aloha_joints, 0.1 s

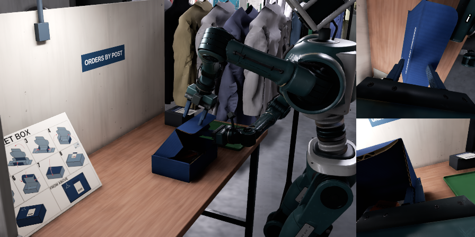R joints 24 25 -77 103 -57 -84 95, 469 -102 108, 98 -19 -9, -19 -98 0, 2. L joints 114 18 -121 108 86 -56 -10, 466 36 218, 32 -7 -94, -93 16 -33, 57. Torso joints 439. Base. Camera 69 1440 738, 29 -90 -34, -95 -31 1
[1.997, 0.316, -2.118, 1.878, 1.499, -0.982, -0.181, 0.52, 0.417, 0.445, -1.343, 1.796, -0.987, -1.461, 1.660, 0.02, 0.439, 0.000, 0.000, 0.000]

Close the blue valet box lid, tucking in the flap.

[1.916, 0.277, -2.134, 1.756, 1.540, -0.967, -0.274, 0.40, 0.418, 0.444, -1.339, 1.805, -0.981, -1.462, 1.655, 0.00, 0.439, 0.000, 0.000, 0.000]
